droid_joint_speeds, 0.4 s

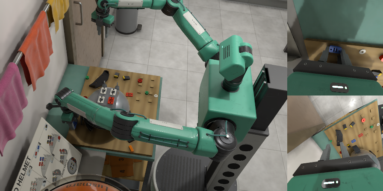R joints 120 36 -111 66 -67 98 -47, 704 -323 307, -1 1 -100, -96 28 1, 33. L joints 98 5 -127 45 -54 79 29, 755 100 37, -14 1 -99, -3 -100 0, 39. Torso joints 504. Base. Camera 388 966 1350, 3 -66 -75, -98 -15 10

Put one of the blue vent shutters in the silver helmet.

[0.00, 0.00, 0.00, 0.00, 0.00, 0.00, 0.00, 0.70, 0.23, -0.03, 0.10, 0.02, 0.07, 0.23, 0.13, 0.67, 0.000, 0.000, 0.000, 0.000]
